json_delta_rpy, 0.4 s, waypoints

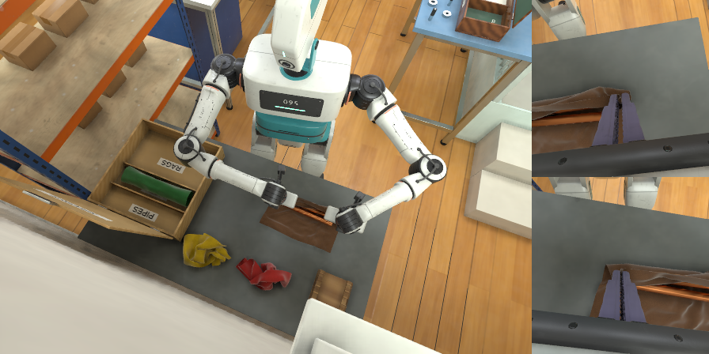R 356 19 858, -33 7 -94, 19 98 0, 3. L 391 248 852, -34 6 -94, 19 98 -1, 7. Base. Camera 771 64 1983, -39 -10 -91, -20 98 -2

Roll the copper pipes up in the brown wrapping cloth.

{"right": {"position": {"x": 9.1, "y": -0.9, "z": -16.5}, "rotation": {"roll": 0.8, "pitch": 5.1, "yaw": 0.1}, "grip": 0.00}, "left": {"position": {"x": 6.5, "y": -1.6, "z": -13.3}, "rotation": {"roll": 1.0, "pitch": 4.9, "yaw": 0.0}}, "base": {"forward": 0.1, "left": 0.0, "turn_left": 0.0}}
